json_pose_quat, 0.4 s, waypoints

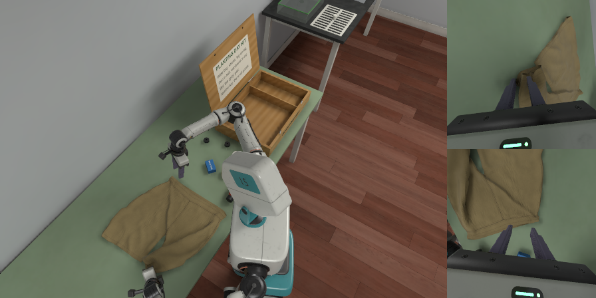R 442 -309 192, 9 4 -99, 60 -80 2, 50. L 489 146 31, 27 -49 -83, 41 -72 56, 30. Base. Camera 118 539 1621, 7 -58 -81, -99 -12 0
{"right": {"position": [0.442, -0.309, 0.192], "rotation": [0.004, -0.947, -0.317, -0.051], "gripper": 0.050}, "left": {"position": [0.489, 0.146, 0.031], "rotation": [0.286, 0.924, 0.243, 0.073], "gripper": 0.030}, "base": [0.000, 0.000, 0.000]}

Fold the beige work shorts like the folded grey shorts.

{"right": {"position": [0.441, -0.310, 0.192]}, "left": {"position": [0.490, 0.143, 0.033], "gripper": 0.023}}
